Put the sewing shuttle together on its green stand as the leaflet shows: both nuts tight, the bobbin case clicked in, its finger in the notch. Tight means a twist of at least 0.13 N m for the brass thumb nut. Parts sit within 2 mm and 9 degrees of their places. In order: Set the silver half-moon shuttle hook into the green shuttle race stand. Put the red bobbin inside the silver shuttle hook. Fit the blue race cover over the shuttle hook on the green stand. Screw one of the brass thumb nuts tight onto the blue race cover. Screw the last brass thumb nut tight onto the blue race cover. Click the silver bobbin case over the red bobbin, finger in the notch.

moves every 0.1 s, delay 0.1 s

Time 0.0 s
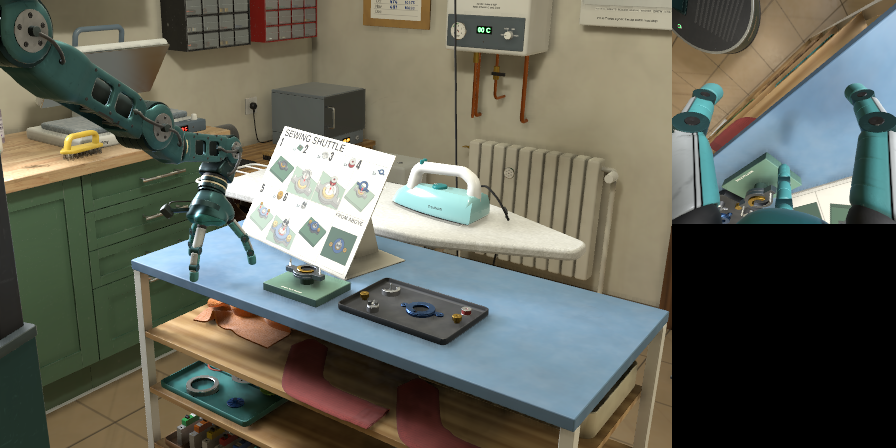C519 R438658648500600500531500595148t500416653i573542653m427542653e416575610

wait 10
B500500497
B500500491
B500500481
B500500471
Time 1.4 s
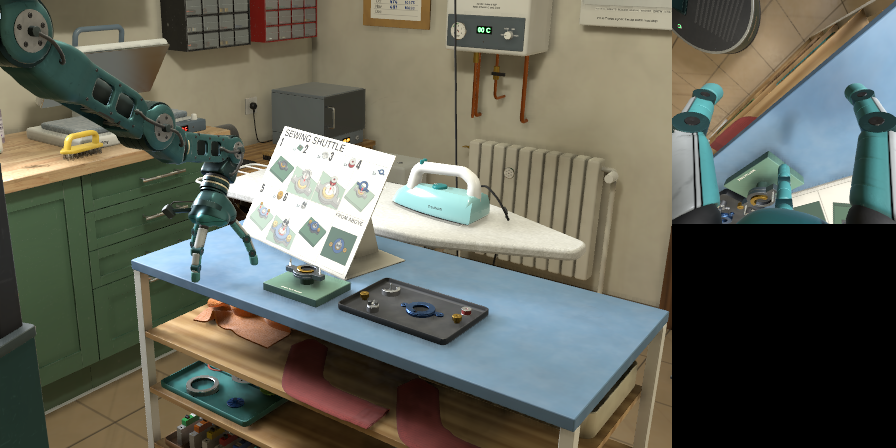C519 R441658646500600500534500594148t500416653i573542653m427542653e418575609

R501500499 B500500462
B500500454
R501500499 B500500447
B500500441
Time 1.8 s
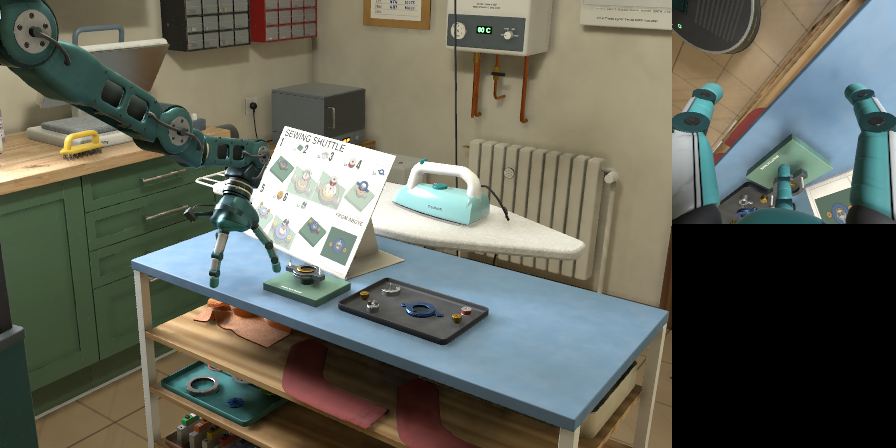C519 R457658636500600500546500589148t500416653i573542653m427542653e429575603

B500500434
R501500500 B500500429
B500500425
B500500423
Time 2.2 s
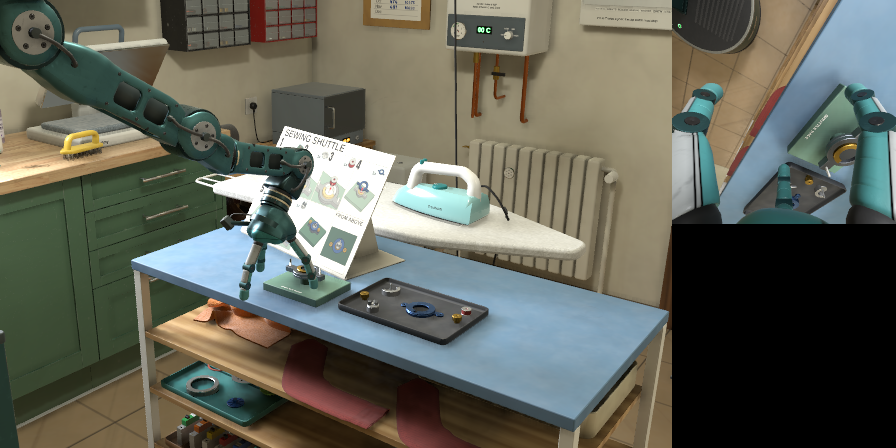C519 R478658617500600500564500577148t500416653i573542653m427542653e444575590

B500500421
B500500419
B500500419
B500500421
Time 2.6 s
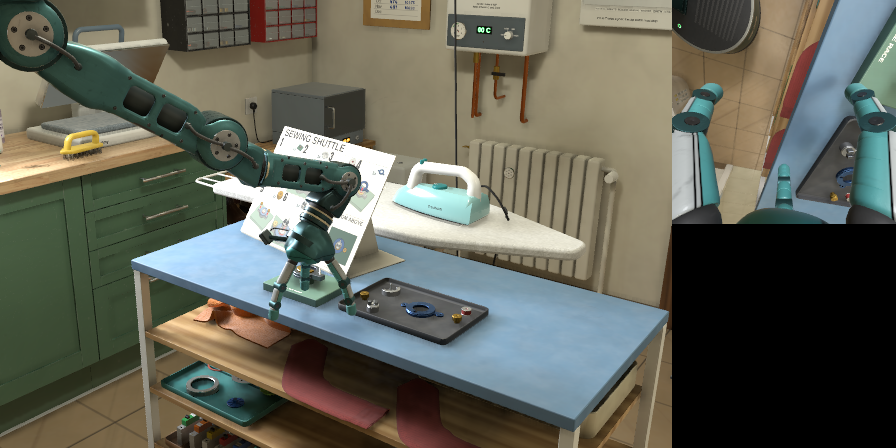C519 R495658593500600500579500561148t500416653i573542653m427542653e454575577

B500500424
B500500428
B500500432
B500500437
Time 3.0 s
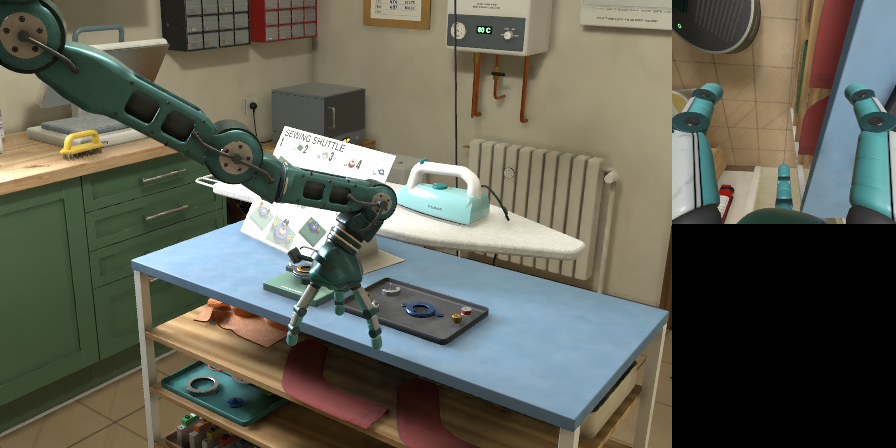C519 R507658565500600500591500542148t500416653i573542653m427542653e463575558

B500500444
B500500452
B500500460
R499500501 B500500469
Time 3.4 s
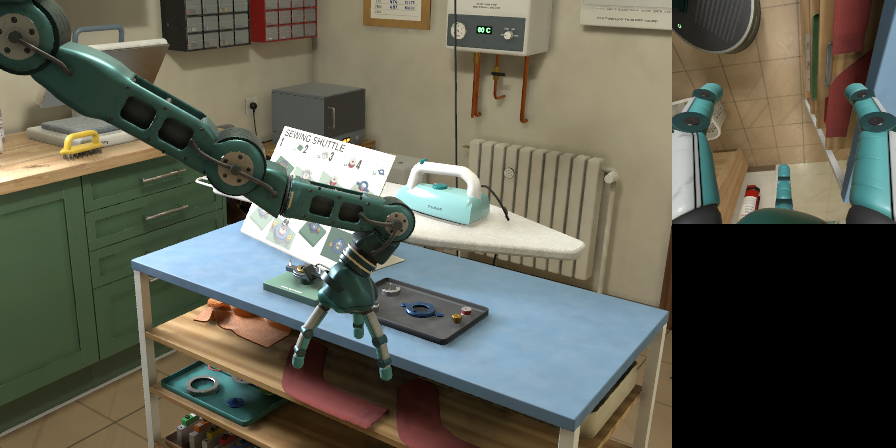C519 R511658543500600500596500526148t500416653i573542653m427542653e467575542

B500500478
R500500502 B500500487
hold
hold
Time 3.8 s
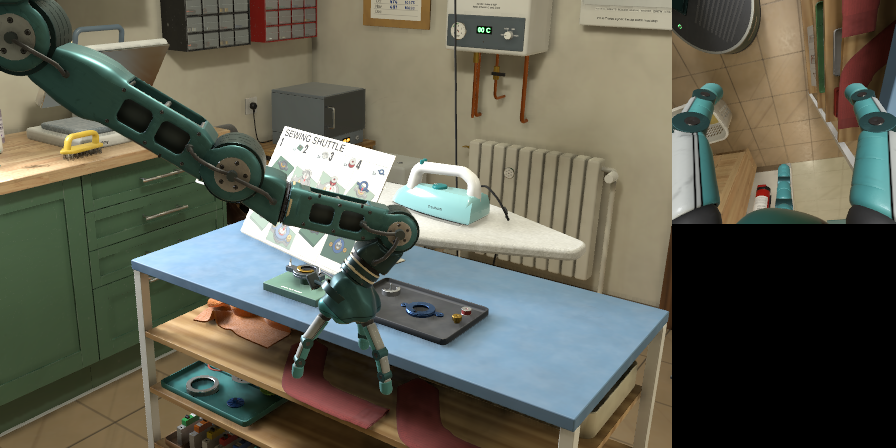C519 R511658536500600500598500521148t500416653i573542653m427542653e468575536

B500500500
B504500498
B512500493
B522500487
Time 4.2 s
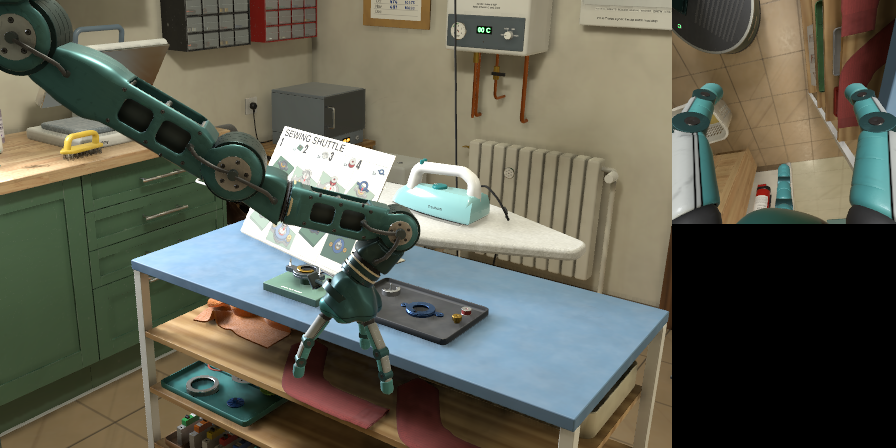C519 R513657535500600500598500520148t500416653i573542653m427542653e470575536

B533499482
B543499477
B551499473
B556498470
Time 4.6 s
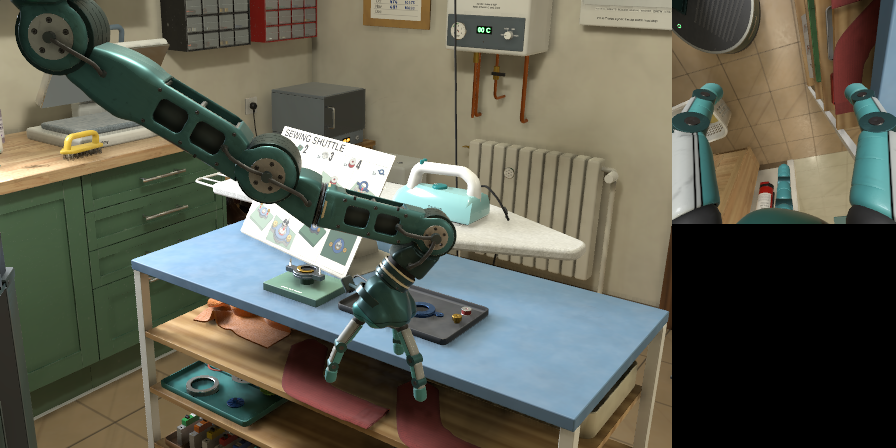C519 R528658530500600500599500514148t500416653i573542653m427542653e482575534

B561498466
R499500498 B565498466
B567498465
B567498464
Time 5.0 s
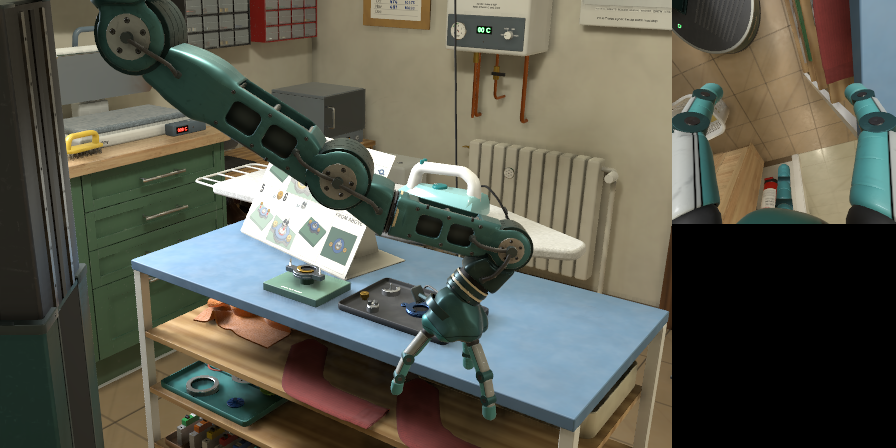C519 R554658519500600500600500504148t500416653i573542653m427542653e508575527

B564498465
B560498467
R499499500 B554498470
B547499475
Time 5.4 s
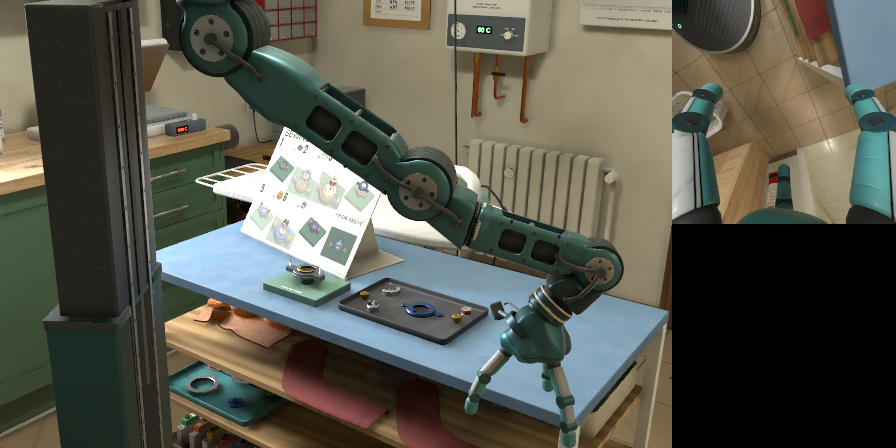C519 R580658504500600500600500493148t500416653i573542653m427542653e535575517

B539499480
B530499484
R498499501 B520499489
B509499497
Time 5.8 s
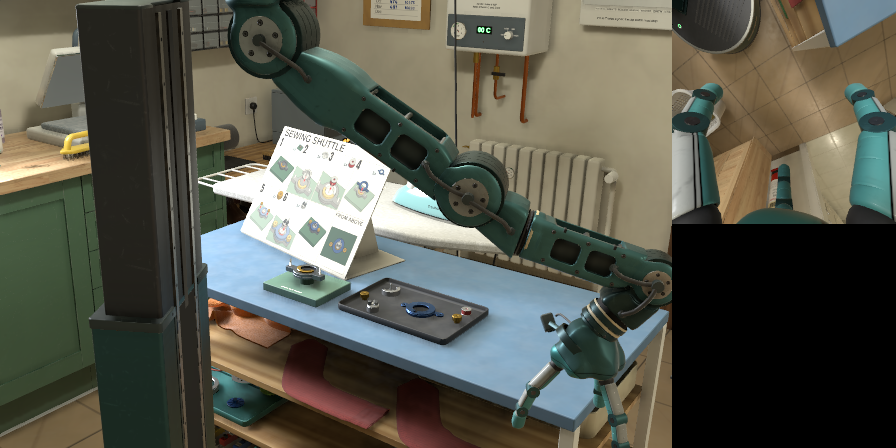C519 R595658494500600500599500487148t500416653i573542653m427542653e553575509

hold
hold
hold
R501500500
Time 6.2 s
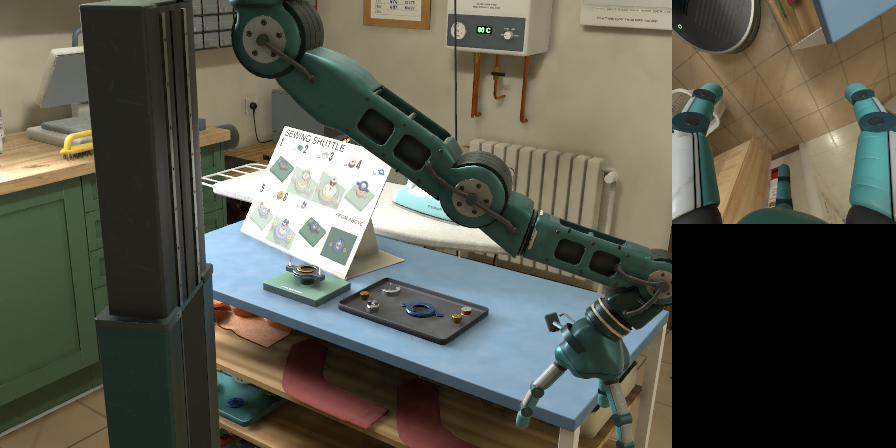C519 R594658495500600500599500487148t500416653i573542653m427542653e553575509

hold
hold
hold
hold
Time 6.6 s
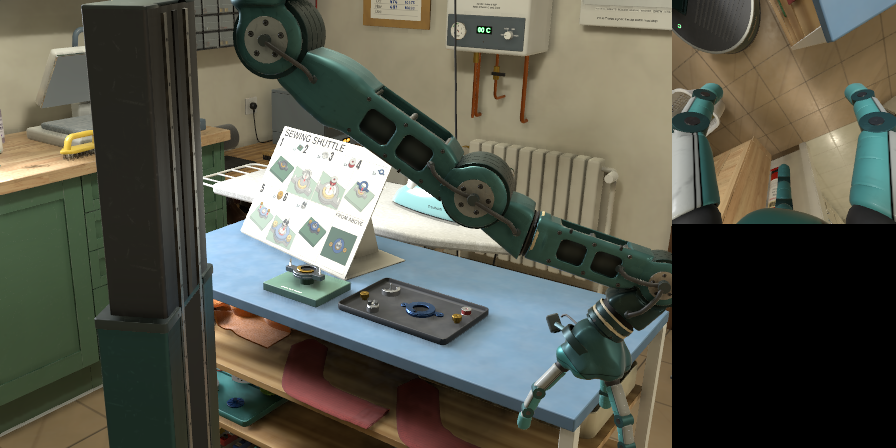C519 R595658495500600500599500487148t500416653i573542653m427542653e553575509

R505495500500497498500t500502500i499499500m501499500 B500500500
R514490499501493496500t500507500i494497500m506497500
R522484502502485495500t500512500i490494500m510494500
R525479509502476496500t500511500i490494500m510494500
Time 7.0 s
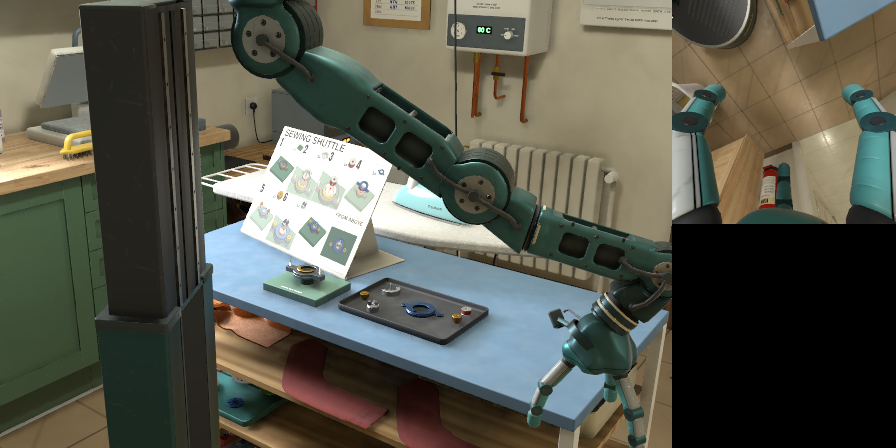C519 R599655494504600501600496495142t500421653i569540653m431540653e554574509

R522479524501466500500t500508500i491495500m509495500
R514484540499459504500t500505500i491495500m509495500
R503493552498457508500t500504500i491495500m509495500
R493502559498459510500t500506500i491495500m509495500
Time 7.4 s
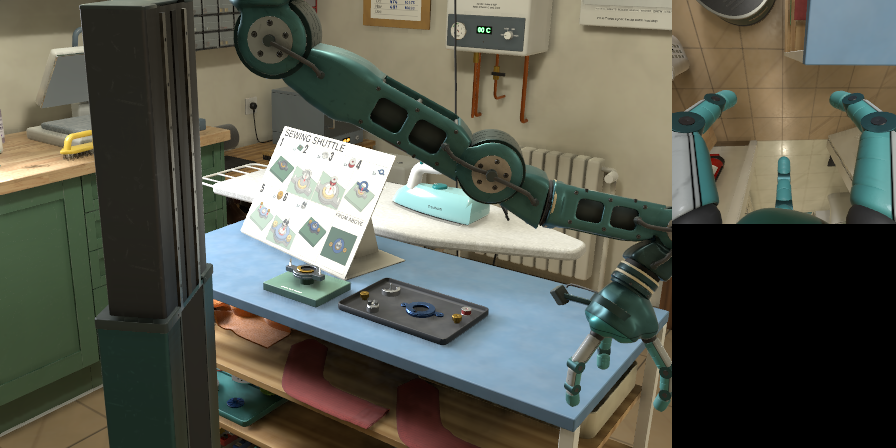C519 R607647507500600504588498547116t500432653i556533653m443533653e559569518

R491504561498462509500t500507500i491495500m509495500
R491502560499465508500t500508500i490494500m510494500
R491500560501468506500t500508500i490494500m510494500
R491499560502471504500t500508500i490494498m510494498
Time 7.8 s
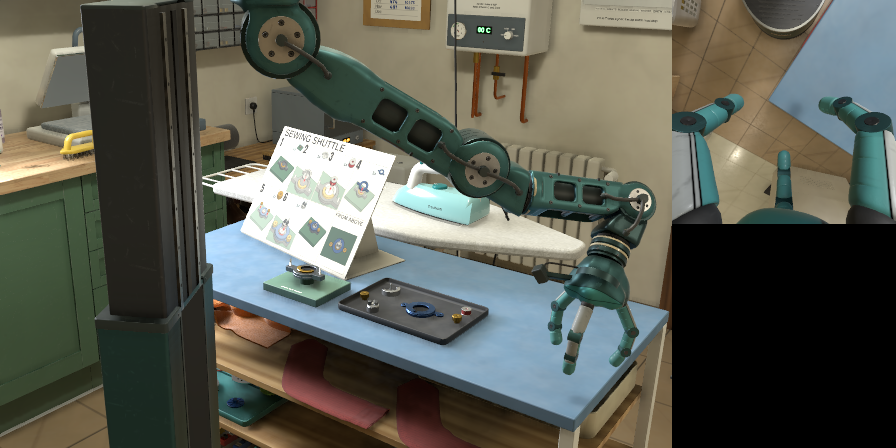C519 R602648533486599497549509587093t500441653i545526653m455526653e557573538

R488499561502472503500t500508500i490494492m510494492
R486499560501473502500t500508500i490494488m510494488
R481500558501475501500t500510498i490494486m510494486
R478500557502477501500t500512492i490495491m510494491
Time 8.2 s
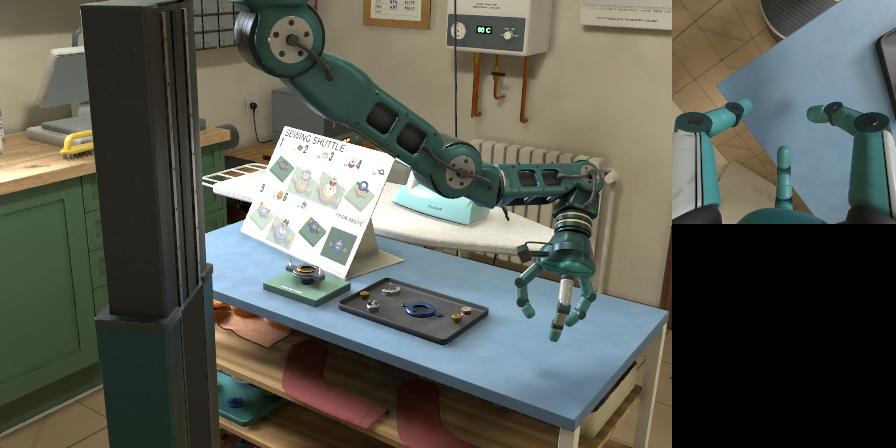C519 R596647560484598493508509599064t500451653i531518643m468518643e549579554

R475500555502478501500t500512489i495497496m505497496
R472500554502478500500t500512487i498499499m502499499
R468501552502478500500t500511491i497498500m503498500
R464501549501479500500t500509495
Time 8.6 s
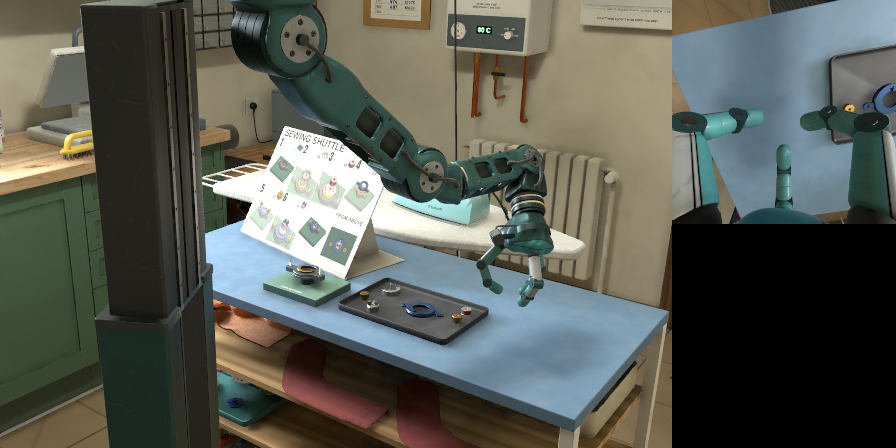C519 R585648584486599490474507596043t500467640i525514637m475514637e537584566

R461502547502480499500t500501502i495497497m505497497
R459502545503480498500t500506498i484491490m516491490
R457501543503481498500t500498499i501500500m499500500
R455501541504483498500t500503497i503502502m497502502
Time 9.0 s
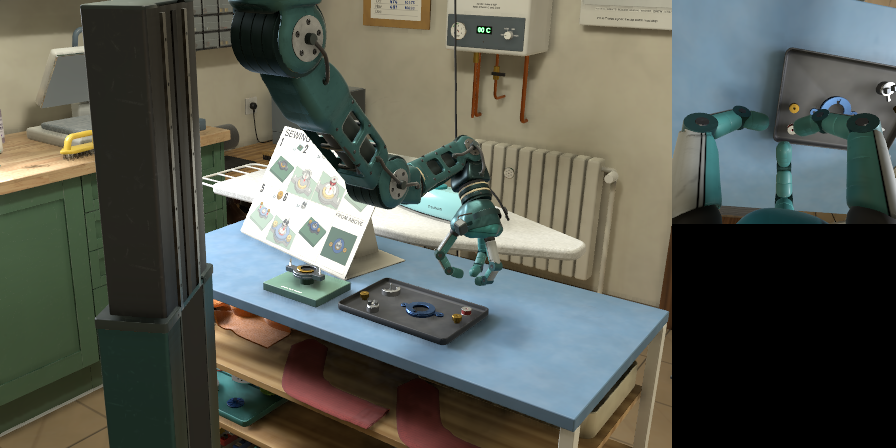C519 R567648604492599489446505584023t500474637i515509632m485508632e523590573

R454502540505484498500t500499500i508505505m492505505
R455504540505485498500t500501500
R457509540505486498500
R460514540505487499500
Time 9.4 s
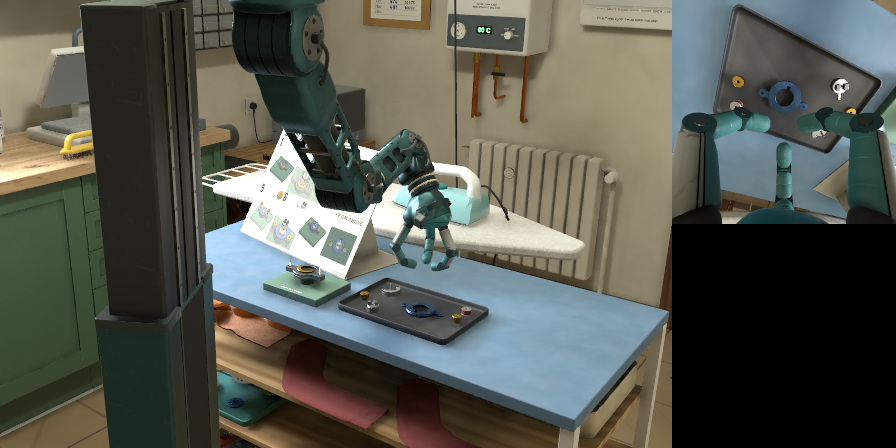C519 R547650622498600494427503568034t500474636i522513636m478513636e509593577

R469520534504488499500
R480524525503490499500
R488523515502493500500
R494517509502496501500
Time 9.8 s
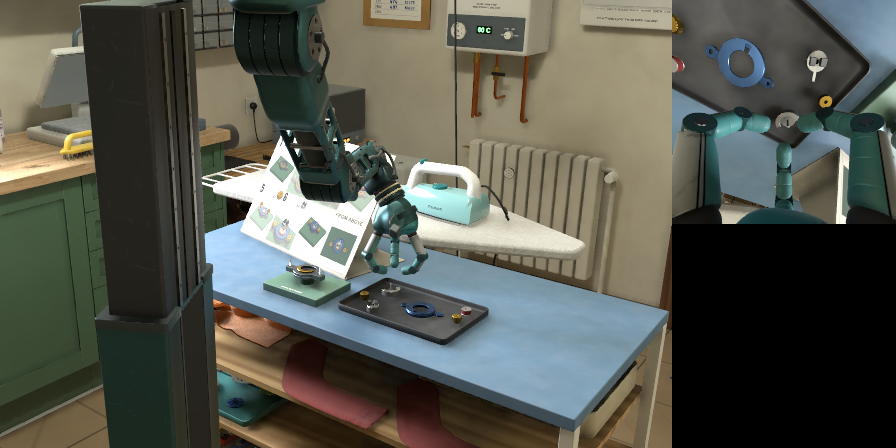C519 R535659635500600498417501555035t500474636i522513637m478513637e502591583

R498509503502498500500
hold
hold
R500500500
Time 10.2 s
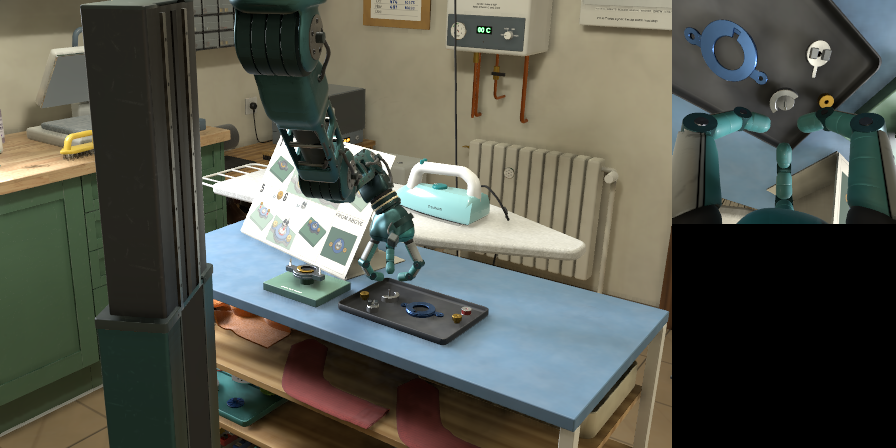C519 R534662637500600500415500553035t500474636i522513637m478513637e501590584

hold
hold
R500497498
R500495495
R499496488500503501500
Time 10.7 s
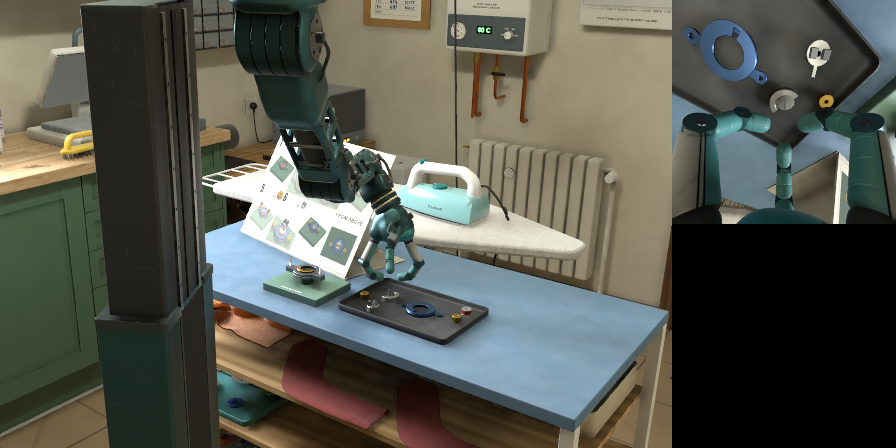C519 R534662637500600500415500553035t500474636i522513637m478513637e501591584

R498499482500505501500
R498504484
R498506490499501500500
R499504496
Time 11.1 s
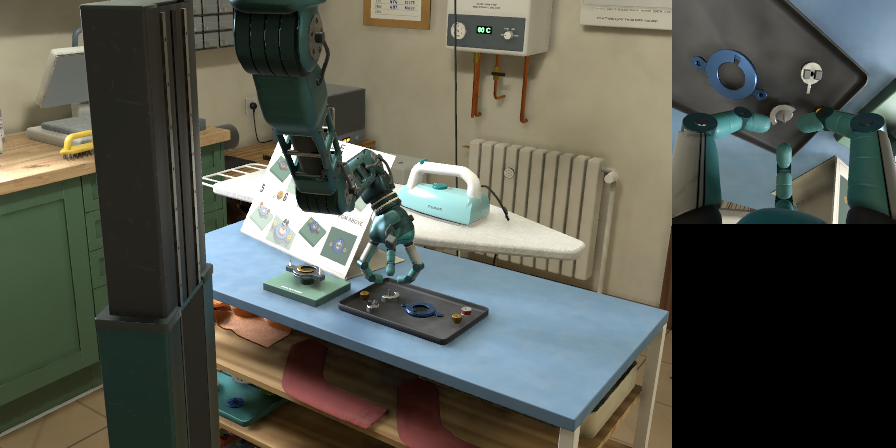C519 R533662630500600500418500557035t500474636i522513637m478513637e500596577

hold
hold
hold
R500507500
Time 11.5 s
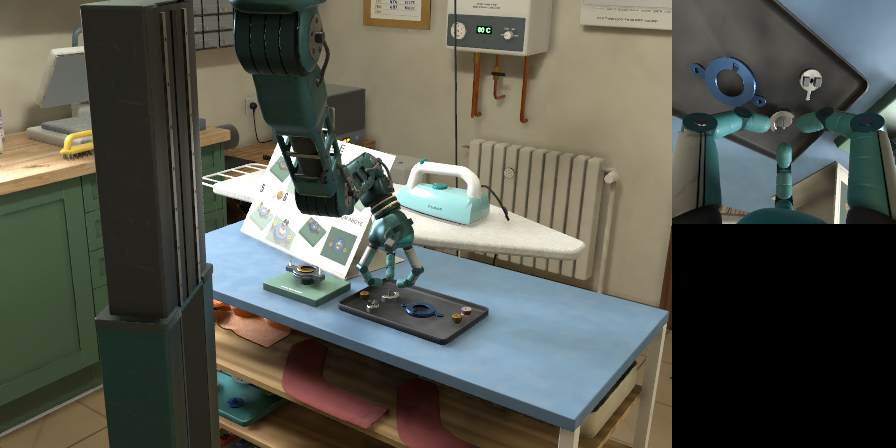C519 R533663630500600499418500557035t500474636i522513637m478513637e500596577

R500514500501500500500
R500517500
R500516500
R500512500
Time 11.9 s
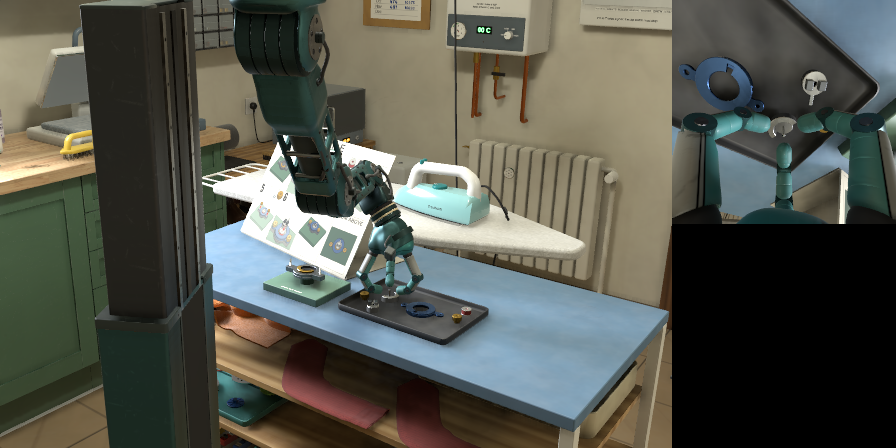C519 R533668630500600500418500557035t500474636i522513637m478513637e500595578

R500508500
R500504500
hold
hold
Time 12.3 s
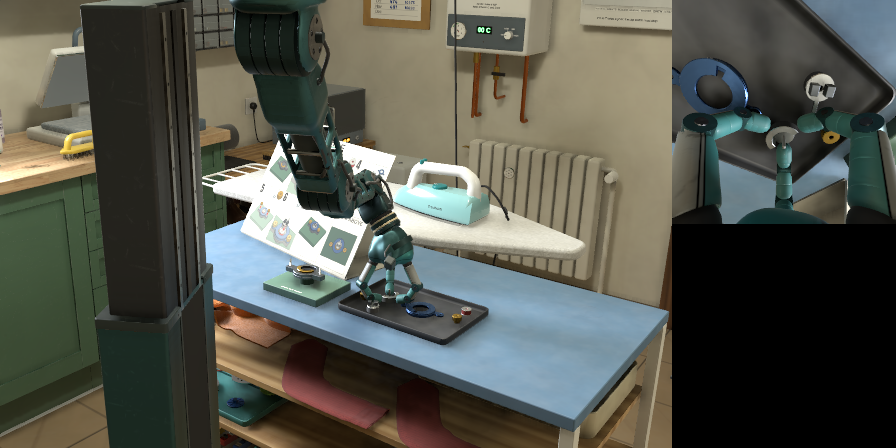C519 R533672630500600500418500557035t500474636i522513637m478513637e501594579

Rt500504500i497499500m503499500
Rt500506500i496497500m504497500
hold
Rt500504500i495497500m505497500
Rt500503500i495497500m505497500
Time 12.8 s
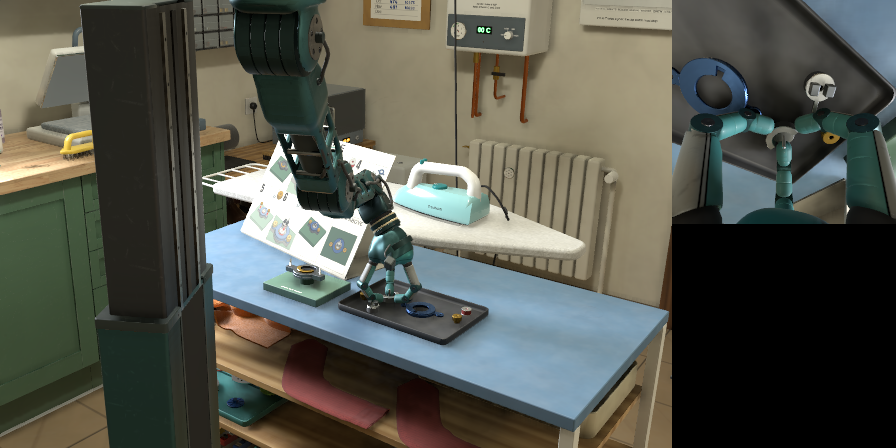C519 R533672630500600500418500557026t500479636i519511637m481511637e501595579

Rt500498500m500500499
Rt500502498i496498497m505497496
Rt500506496i491495493m510494493
hold
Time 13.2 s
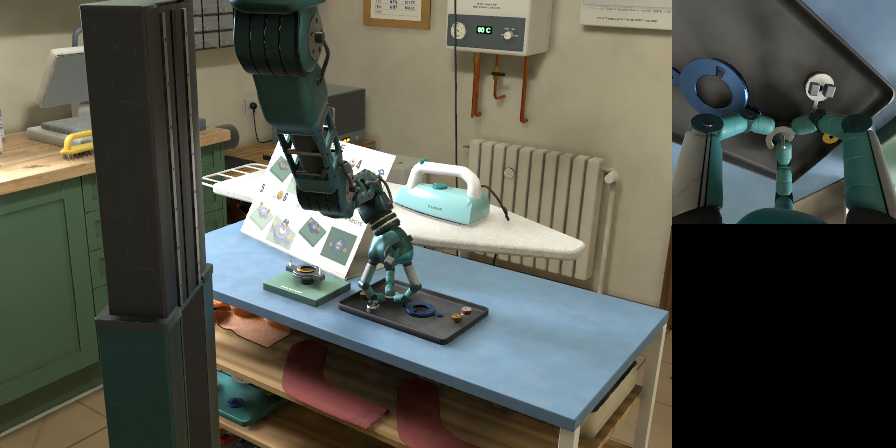C519 R533672630500600500418500557022t500480636i516509637m483510636e501595579

hold
R500497500
R500493501
R499486501500499499500m509494494
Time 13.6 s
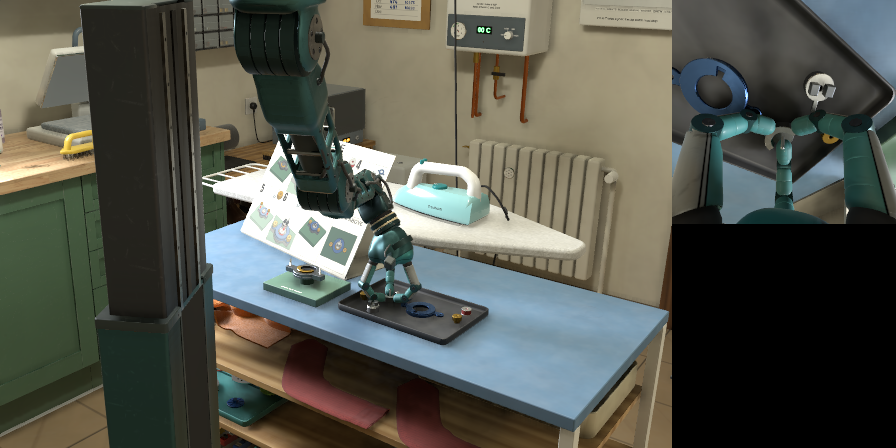C519 R533671630500600500418500557022t500480636i516509636m483510636e501595579

R497478501500496499500
R494470502500486500500t500506496i492495494m510494494
R490465503500475500500t500507495i490494493m511493493
R482465506500465500500t500508494i489493491m512492491
